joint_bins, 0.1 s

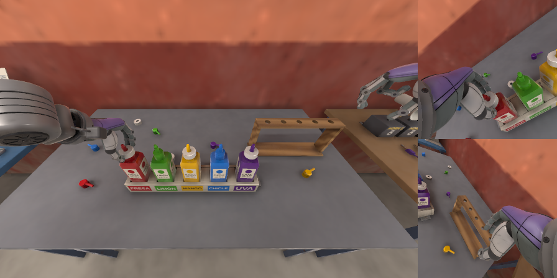R joints 133 83 -86 88 106 -75 -24, 488 -441 288, 0 0 -100, 87 49 0, 46, tips 15 16 124, 24 77 125, 6 77 125, -10 40 66. L joints 139 77 -110 139 60 -71 68, 435 239 184, 0 0 -100, -100 -1 0, 42, tips 15 -18 124, 23 -75 125, 6 -76 125, -10 -40 66. Torso joints 407. Base. Head 0 45. Camera 176 0 489, 71 0 -71, 0 -100 0

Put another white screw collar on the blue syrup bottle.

129 128 129 128 128 127 128 122 128 128 128 128 128 128 128 128 128 128 128 128 136 110 120 126 135 103 178 112 128 128 128 128 128 128 128 128 128 128 128 128 126 128 128 128 128 128
